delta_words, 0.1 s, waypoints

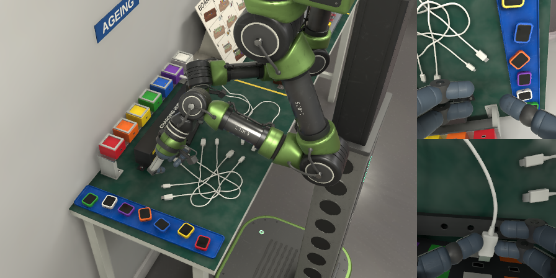R -36 1244 1299, -6 100 -6, -11 -7 -99, 13, tips 0 -12 128, 12 22 129, -12 14 132. L -116 1119 967, -14 98 14, -69 0 -73, 25, tips 0 22 130, 12 -21 131, -12 -21 131. Base. Camera 1292, 0 72 69, 100 0 0

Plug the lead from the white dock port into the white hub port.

R left 2 down 13 away 1 cw 1 close 13t500504498i500500500m500495498 L right 1 tipaway 1 ccw 1 open 1t500500500i500500500m500500500 B500500500
